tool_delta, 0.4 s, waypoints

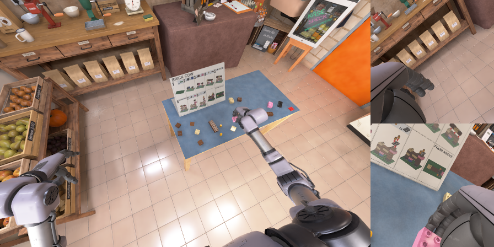R 348 736 430, 0 100 -1, -6 1 100, 25, tips 14 25 124, 22 65 125, 5 65 125, -12 42 56, -28 39 51. L -456 535 80, 0 100 0, 39 0 -92, 96, tips 15 12 123, 26 -105 124, 5 -106 125, -16 -106 122, -40 -102 103. Base. Head -23 62. Camera 842, 0 88 47, 100 0 0

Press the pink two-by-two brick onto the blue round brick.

R417545479500500524485t504533488i498482494m500484493r500500500l500500500 L500500500500500500500 B500499500 E501500
